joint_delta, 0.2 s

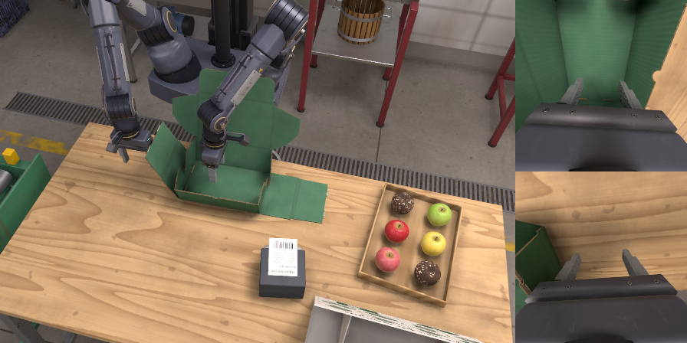R joints -14 43 -6 100 -18 42 23, 476 -121 80, 0 7 -100, -1 -100 -7, 78. L joints -6 40 9 103 -36 48 129, 457 124 93, 0 0 -100, 100 0 0, 67. Torso joints 506. Base. Camera 1366 453 1246, -62 -14 -77, -24 97 2

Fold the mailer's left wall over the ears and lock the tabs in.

R468541467500469473541500 L501499501500501501499500 B500500500
